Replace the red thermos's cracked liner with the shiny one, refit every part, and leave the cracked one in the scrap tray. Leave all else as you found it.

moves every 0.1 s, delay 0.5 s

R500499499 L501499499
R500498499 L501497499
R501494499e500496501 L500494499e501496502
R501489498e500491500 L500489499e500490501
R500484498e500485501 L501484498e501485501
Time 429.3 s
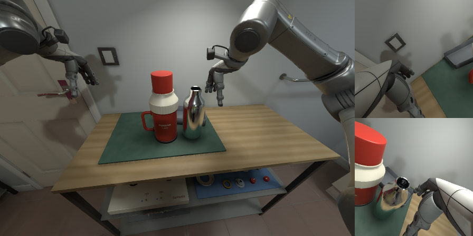C536 R535550359500600500493500600103t509490633i525612635m507613635r489613631e615534317 L413541361500600500507500400104t509510633i525388635m506387635r489387631e358537283 E496535

R500480499e499482501 L501479498e501482502
R500475499e499479501 L500475499e502479503
R501475499e498479501 L500475499e502480504
R501476499e499479501 L501476499e502480503
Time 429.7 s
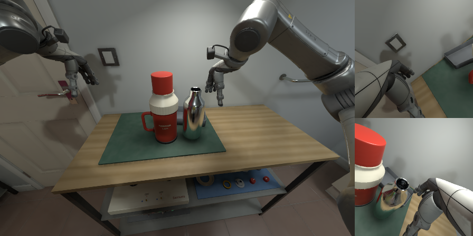C536 R535550359500600500493500600103t509490633i525612635m507613635r489613631e615534317 L413541361500600500507500400104t509510633i525388635m506387635r489387631e358537283 E496535

R501478499e499481501 L501478499e501480502
R500479499e499481501 L500478498e501481502
R500480499e499482501 L500480498e501482502
R500481498e500483501 L501482499e501483502
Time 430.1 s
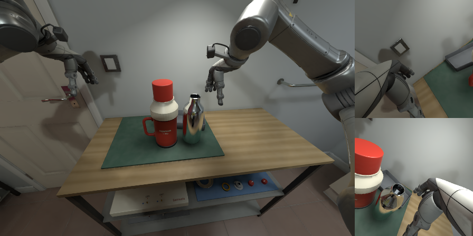C536 R535548359500600500493500600103t509490633i525612635m507613635r489613631e614533317 L413540361500600500507500400104t509510633i525388635m506387635r489387631e359536283 E496535

R501480498e500482501 L501480499e501481502
R501479499e500480501 L501478499e501480502
R501478499e499479501 L501477498e501479502
R500477499e499479501 L500477498e501479502
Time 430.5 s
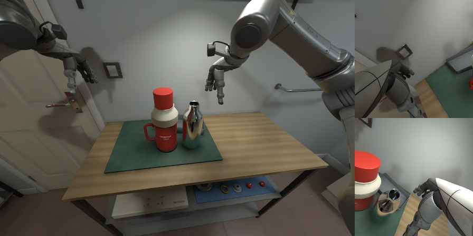C536 R535548359500600500493500600103t509490633i525612635m507613635r489613631e614532317 L413539361500600500507500400104t509510633i525388635m506387635r489387631e359536283 E496535

R500478499e499480501 L500477499e501480502
R500479498e499481501 L500478499e501481503
R501478498e499480501 L501478499e501480503
R501476499e499479501 L501477499e501478502
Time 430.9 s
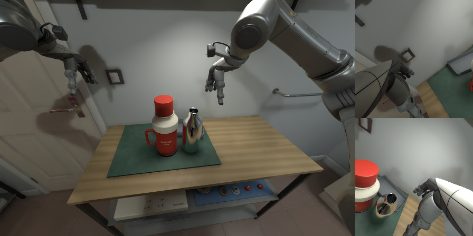C536 R535548359500600500493500600103t509490633i525612635m507613635r489613631e614533317 L413540361500600500507500400104t509510633i525388635m506387635r489387631e359536283 E496535

R501478499e499479501 L501477498e501479502
R501478499e500479501 L501477498e501480502
R501477498e499479501 L501477499e501479502
R500478498e499480501 L500478499e501480502
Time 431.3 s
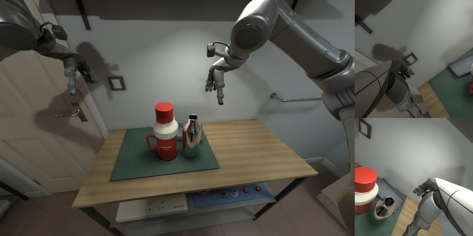C536 R535548359500600500493500600103t509490633i525612635m507613635r489613631e614533317 L413540361500600500507500400104t509510633i525388635m506387635r489387631e359536283 E496535

R500482499e500482501 L500482498e500482501
R500487499e501486501 L500487498e500486500
R501492499 L501492499e500492501
hold
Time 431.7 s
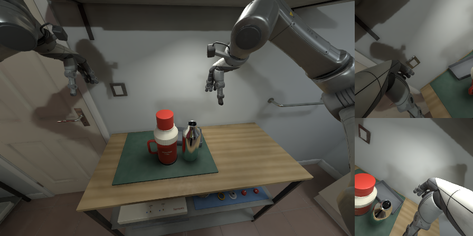C536 R535548359500600500493500600103t509490633i525612635m507613635r489613631e614534317 L413540361500600500507500400104t509510633i525388635m506387635r489387631e359538283 E496535

hold
hold
hold
hold
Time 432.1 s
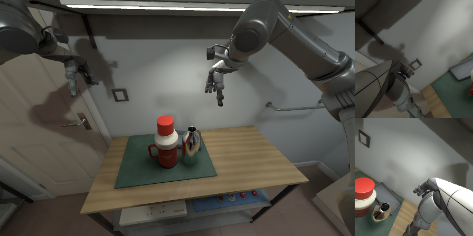C535 R535550359500600500493500600103t509490633i525612635m507613635r489613631e615534317 L413542361500600500507500400104t509510633i525388635m506387635r489387631e358537283 E496535

R500499498 B500503500
B501513500
B501528499
B502540498
B502544498
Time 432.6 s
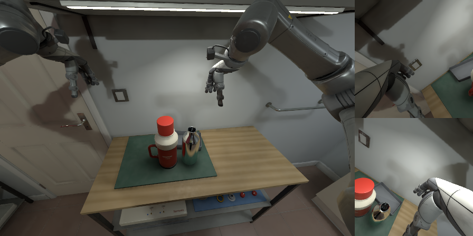C536 R535550359500600500493500600103t509490633i525612635m507613635r489613631e615534317 L413541361500600500507500400104t509510633i525388635m506387635r489387631e358537282 E496535

B502541499
B501530500
B501514500
hold
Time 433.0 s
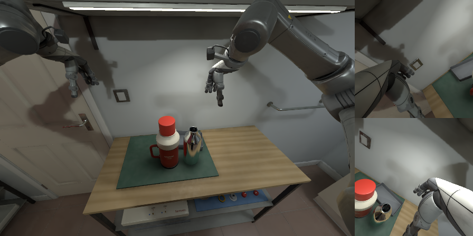C536 R534550359499600500493500600103t509490633i525612635m507613635r489613631e609533317 L412541361500600500507500400104t509510633i525388635m506387635r489387631e353537282 E496535

hold
hold
hold
hold
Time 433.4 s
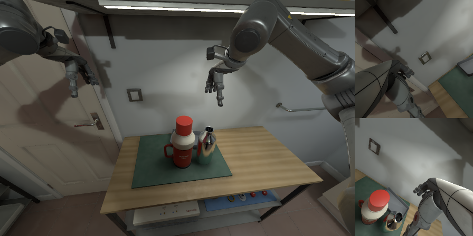C535 R535550359501600500493500600103t509490633i525612635m507613635r489613631e619534316 L414542361501600500507500400104t509510633i525388635m506387635r489387631e362537283 E496535

hold
hold
hold
E499501
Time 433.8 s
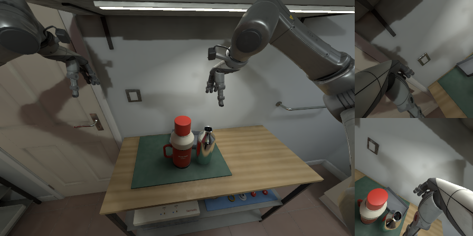C536 R534550359500600500493500600103t509490633i525612635m507613635r489613631e613534317 L413541361500600500507500400104t509510633i525388635m506387635r489387631e356537282 E496535

E491513
E479532
E470544
E474538
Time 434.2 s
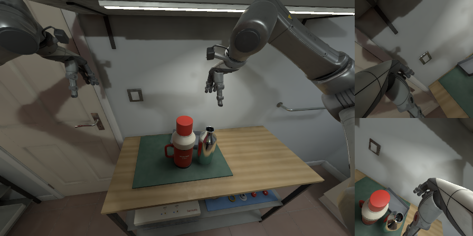C536 R535550359500600500493500600103t509490633i525612635m507613635r489613631e615534317 L413542361501600500507500400104t509510633i525388635m506387635r489387631e359537283 E496535

hold
hold
hold
hold
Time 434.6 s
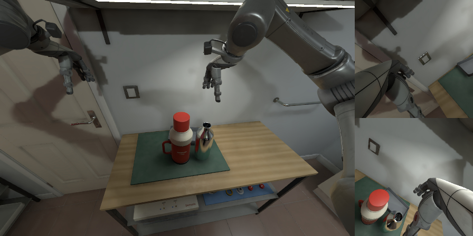C538 R530549361500600500490500599103t509490633i525612635m507613635r489613631e611533321 L409540358500600500510500400104t509510633i525388635m506387635r489387631e357536278 E494538

hold
hold
R496503499500507500500m500499500r500499500e493492502 L507511500501500495500t500499500i500501500m500501500r500501500
R492507500500515500500t501504501i500496501m500496500r500496500e487485504 L514523501502500489500t501496501i500504501m500504500r500504500
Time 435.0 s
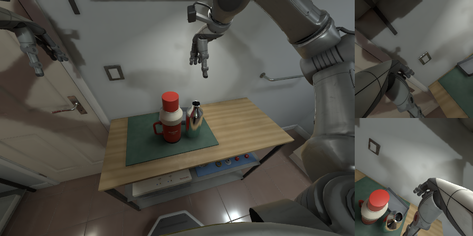C546 R519546364500600500481500598103t509490633i525612635m507613635r489613631e603530332 L398538351500600500519500402104t509510633i525388635m506387635r489387631e353533267 E489546

R489508500500518500500t501505501i500495501m500495500r500495500e483483505 L517533501503500485500t501493501i500507501m500508500r500508500
R488508500501518500500t500503501i500498501m500499500e481483505 L519538502504500482500t501491500i500509500m500510500r500510500
R489508500501517500500t500509502i500497501m500498500e480484505 L521540502504500481500t502490500i500511500m500511500r500511500
R490508500500517500500t500500499i500500499e479484505 L522539502504499481500t502490500i500510499m500511500r500511500
R491509500500518500500t500504500i500498500m500498500e477484505 L523540502504499481500t502490500i500510500m500511500r500511500
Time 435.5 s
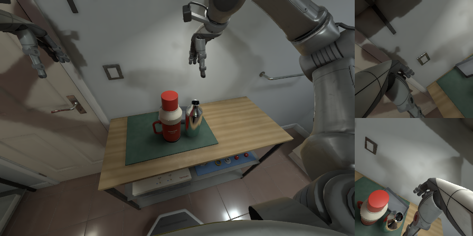C546 R516548365500600499491501600103t509491633i525611635m507612635r489612631e600527333 L401543351508600501519500402103t509509633i525389635m506389635r489388631e351537265 E489546

R491509500500517500500t499512501i500493501m500495500e476486505 L523540503504500482500t502490500i500510500m500511500r500511500
R491508500500517500500t500498499i500501499m500499500e476487504 L523540503504500482500t502489500i500510500m500511500r500511500
R490508500500517500500i500502499m500501500e475487504 L523541503504500481500t502490500i500511500m500511500r500511500
R490509500500517500500e474487503 L523541502504500481500t502490500i500511500m500511500r500511500
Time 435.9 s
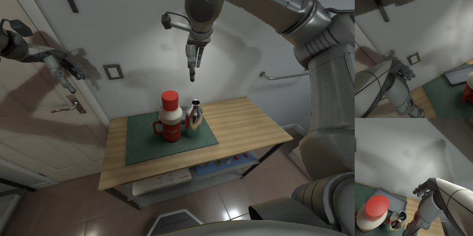C546 R512552365500600500518500598093t510498635i525607636m506608635r489608631e593519335 L411560353534594507519500402079t511497634i525402636m506402635r489401631e349550259 E489546

R491509500501517500500m500501500e474487502 L523541502504499482500t501491500i500506500m500505500r500505500
R491509500501517500500e474490502 L524542503504499482500t501497500i500505500m500505500r500505500
R491508500500518500500e473491502 L526543503504500483500t500498500i500504500m500503500r500503500
R492509500500517500500e473491501 L528545503504500484500t500497500
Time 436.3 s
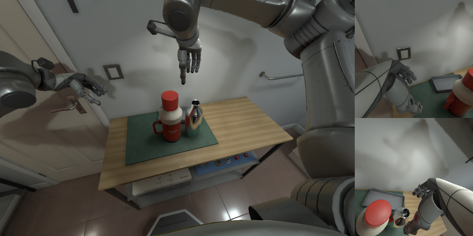C546 R507556366500600499544501590090t510499634i525606636m506606635r489608631e582513336 L421577355559580511519500402053t513484634i525415635m506415635r489415631e349568254 E489546

R492509500500517500500e474493501 L528547504504499485500t500492499i500504499m500502499
R492509500500517500500e474495501 L529547504503499484500t500500501i500501500m500501500
R491509500500517500500e474495500 L529546504503500483500t500499500
R491509500500517500500e474496500 L527542504504500482500t500502500i500499500
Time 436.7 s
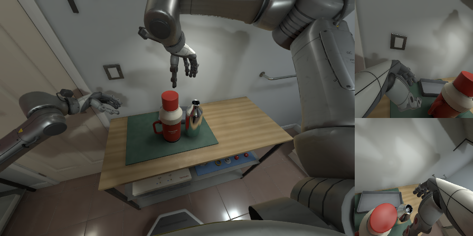C546 R502561367500600500566500575096t510495633i525607635m506607635r489608631e571507337 L432595357578561515519500402038t514477634i525423636m506423635r489423631e355592250 E489546

R491509500500518500500e474497499 L526539503504499481500i500499500
R492510500500517500500e475498499 L523533503504499482500
R492510500500517500500e476500499 L521528503504500483500
R493510500500517501500e477501499 L517520502503500485500
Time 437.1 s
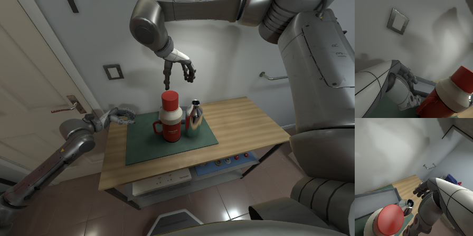C546 R498565367500600500583500555096t510495633i525607635m506607635r489608631e560504337 L445615359590539518520500402033t514475634i525425635m506425635r489424631e369615245 E489546

R493511500500517501500e478501498 L511515502502499488500
R495511500500517500500e479502499 L505508501501499494500e483474524
R497511499500516500500e482504500 Le492486512
R499506499500510500500e490504500 L501498498500500500500
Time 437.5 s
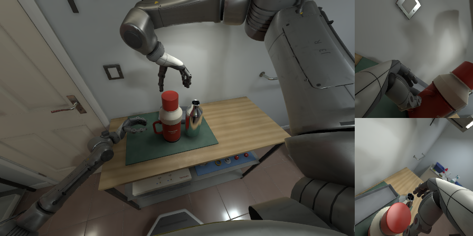C546 R494570368500600500595500531096t510495633i525607635m506607635r489608631e549503337 L455629361597511520520501402034t514474634i525424635m506425635r489424631e377623245 E489546

hold
R502499498
hold
hold
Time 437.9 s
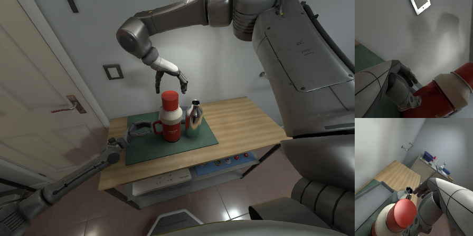C546 R491574368500600500600500508096t510495633i525607635m506607635r489608631e543503336 L458633362598500521521500402034t514475634i525424635m506425635r489424631e372616252 E489546

hold
L502498499
R502499498 L503497498
L503497498
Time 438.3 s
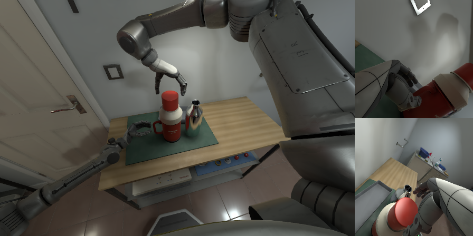C546 R491575368500600500600500503096t510495633i525607635m506607635r489608631e540503336 L458633361598500521521500402034t514475634i525424635m506425635r489424631e371615252 E489546

hold
hold
hold
R500502503501500501500t501505500i500496500m500497500r500497500 L508500502t500498500i500503500m500503500r500504500
R500507506t501506500i500494500m500495500r500495500e493502500 L514501505500501500500t501496500i500505500m500505500r500505500
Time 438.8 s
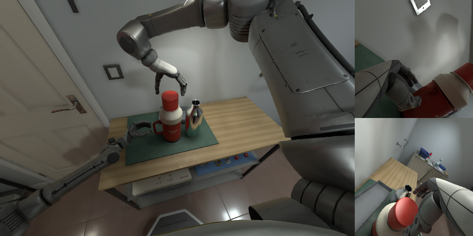C546 R491575368500600500600500503096t510495633i525607635m506607635r489608631e541503336 L458633361598500521521500402034t514475634i525424635m506425635r489424631e372616251 E489546

R501519504t501506500i500494500m500495500r500495500e490504500 L515501505m500505500r500505500
R501528502t501506500i500494500m500495500r500495500e491511504 L513500504t500497500i500505500m500505500r500505500
R501524499t501507500i500494500m500495500r500495500 Lt500497501i500505500m500505500r500505500
R501514498t501507500i500494500m500495500r500495500 L503499500i500505500m500505500r500505500
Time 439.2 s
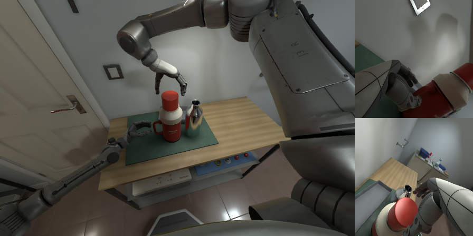C546 R491576368500600500600500503094t510496633i525607635m506607635r489608631e541503336 L459633362598500521521500402033t515474634i525425635m506425635r489424631e373617251 E489546

R502506498t500501500i500494500m500495500r500495500 L502499499t501496500i500505500m500505500r500505500
R502502499t500509501m500498500r500494500 Lt501495500i500505500m500505500r500505500
Rt502527499i499486501m500493500r500495500 Lt501494500i500505500m500505500r500505500
Rt504545493i499478499m500489499 Li500505500m500505500r500505500
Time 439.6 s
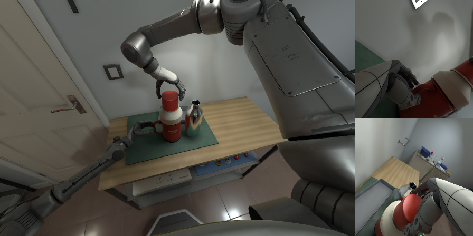C546 R490586370500600500600500503079t511504633i525598635m506600635r489601631e538506336 L464634364598500520520500402022t515470634i525431635m506432635r489431631e378621252 E489546

Rt504548490i498474498m500487499 Lt500498499i500501499m500501499r500506500
Rt504547490i498473497m500486498r500493500 Lt502483494i498509496m500505497r500503499
Rt504546490m500485498 Lt504467486i497517493m500509495r500506498
R502500499t504546490 Lt506458478i496522489m499512493r500508497
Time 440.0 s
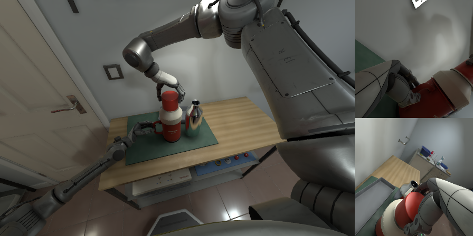C546 R490587370500600501600500503076t511505634i525596635m506599635r489594631e538507337 L464634364598500520520500402012t516466635i525437636m506437636r489437631e378622253 E489546

R502499499t504547490 Lt505459479i497522490m499512494r500507497
R502497499t504547490 Lt505459479m499513494r500508497
R502495499t504547490 Lt505459479
R502492499t504547490m500486499 Lt505459479i498523489
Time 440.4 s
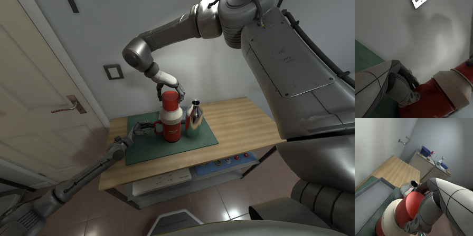C546 R490587370500600501600500503074t511507634i525596635m506598635r489593631e538507337 L464634364598500520520500402009t516464634i524439635m507438635r489439632e379622253 E489546

R502489499t504547490 Lt505459479
R502488498t504547490 Lt505459479
R501491499t504547489 Lt505459479i498522490
R501494499t504547489 Lt505459479
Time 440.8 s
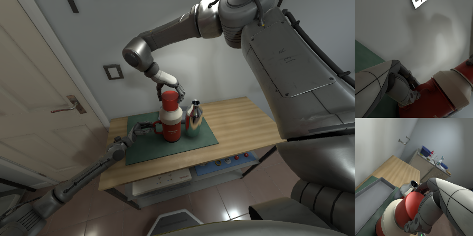C546 R490587370499600500600501503074t511507634i525596635m506598635r488593631e538507337 L464634364598500520520500402008t516463634i521439635m506439635r489439632e379622252 E489546

Rt503547489 Lt505459479
Rt503547489 Lt505459479i495521490
Rt503546490 Lt505459478r500508496
Rt503546490 Lt505459479m499512494
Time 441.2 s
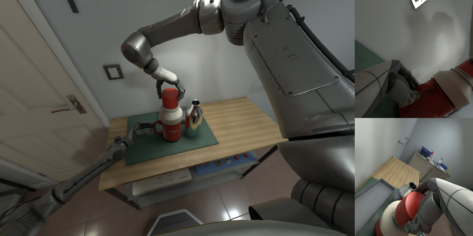C546 R490583370500600501600500503074t511507634i525596635m506598635r488593631e538505336 L464634364598500520520500402008t516463634i524439635m506439635r489439632e378621252 E489546

Rt503547490 Lt505458478
R502494499500504500500t503547490e496498498 Lt505458479r500506497
R502484499500512500500t503547490e492493495 Lt505458478m500511495
R502476498500517500500t503547490e492492494 Lt505458478
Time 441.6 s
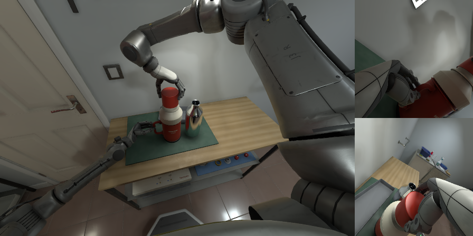C546 R490582370500600500600500503074t511507634i525596635m506599635r488593631e538504336 L464634364598500520520500402008t516464634i530440635m506439635r489440632e378622252 E489546

R503473498500517500500t503547490e494493495 Lt505458479i491521490
R511475498500517500500t503547490e500490494 Lt506458478i490521489
R524481496500518500500t503547490e512489496 Lt506458478
R534488495500518500500t503546489e524492500 L502498499t506458478i497522489
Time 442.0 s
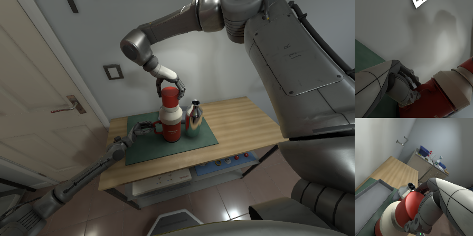C546 R490579370500600501600500494074t511507634i525596635m506599635r488593631e537502334 L464634364598500520520499402008t516464634i530441635m506440635r488440631e378622252 E489546

R539494495500518501500t503546489e531496502 Lt506458478
R541497494500518500500t503546490r501494500 Lt506458478
R541499494499517500500t503547490 Lt506458478
R540502494499517500500t503546490 Lt506458478
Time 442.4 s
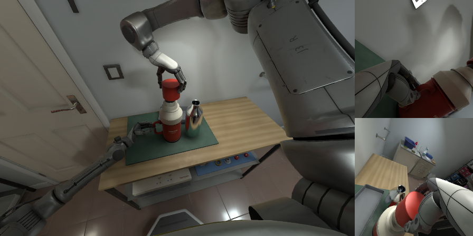C546 R495569369500600501595500468074t511507634i525596635m506599635r488593631e539497332 L464634364598500520520500402008t516464634i527440635m507439635r488440631e379622252 E489546

R540507494499518500500t503546490 Lt505458478
R538512494499518500500t503546490 Lt505458478
R535518494500518500500t503547490 Lt505458478
R533522495500518500500t503547490 Lt505458478
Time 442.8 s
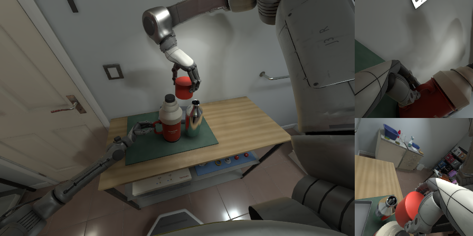C546 R512567367500600501583501444074t511507634i525596635m506599635r489593632e554494332 L464633364598500520520500402008t516464634i525440635m507439635r488440631e378622252 E489546

R531524495499518500500t503546490 Lt505458478
R529526496499517500500t503546490 Lt505458478
R528528496500517500500t503546490 Lt505458478
R525530495500518500500t503546490 Lt505458478
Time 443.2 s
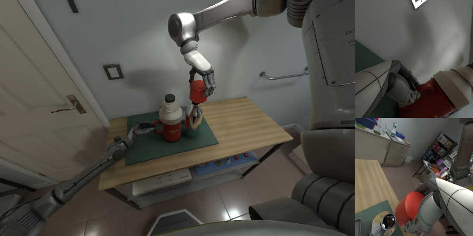C546 R526572365500600501567501426074t511507634i525596635m506599635r489593632e567495331 L464633364598500520520500402008t516464634i525440635m507439635r488440631e378622252 E489546

R522532496500518500500t503546490e523525504 Lt505458478
R518534496500518500500t503546490e522529505 Lt505458478
R514536497500518500500t503546490 Lt505458478m499512494
R511536497500517500500t503546490 Lt505458478
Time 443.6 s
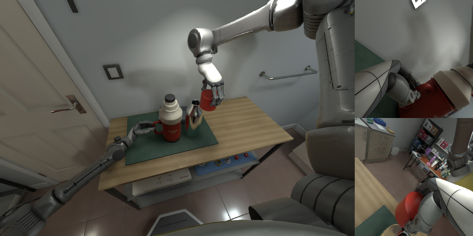C546 R539583364500600500545500411074t511507634i525596635m506599635r489593632e580501332 L464633364598500520520500402008t516464634i525440635m507439635r488440631e378622252 E489546

R508537498500517500500t503546490e513528504 Lt505458478
R505538498500518501500t502546490e511528504 Lt505458478
R503538498501518501500t502546490 Lt505458478
R501537499501517500500t502546490i497473497 Lt505458478
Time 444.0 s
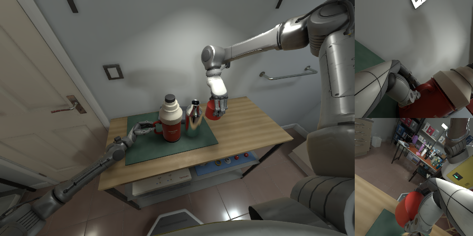C546 R548600362501600500515500401074t511507634i525596635m506599635r489593632e592513332 L464634364598500520520500402008t516464634i525440635m507439635r488440631e378622252 E489546

R500537499501517500500t502546490 Lt505458479
R500538499500518501500t502546490 Lt505459479
R500539498501518501500t502546490 Lt505458479
R500538498501518501500t502546490 Lt504458479
